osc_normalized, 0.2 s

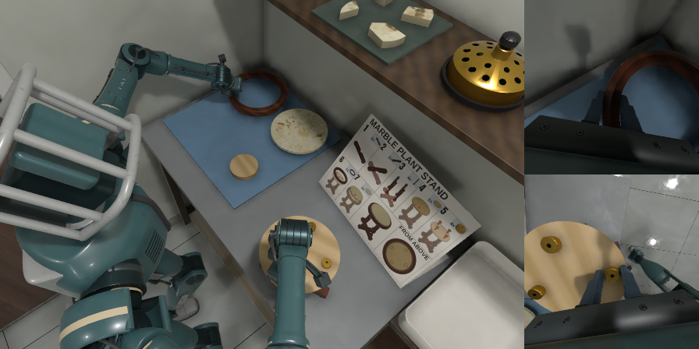R 395 -172 228, -1 -2 -100, -75 -66 2, 31. L 475 658 48, 25 52 -82, 90 -43 0, 28. Base. Camera 257 -426 1073, 17 53 -83, 95 -31 -1

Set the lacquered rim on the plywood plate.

[0.001, -0.004, 0.000, 0.017, 0.008, 0.714, 0.30, 0.014, -0.046, 0.172, 0.000, 0.006, 0.012, 1.00, 0.000, 0.000, 0.000]
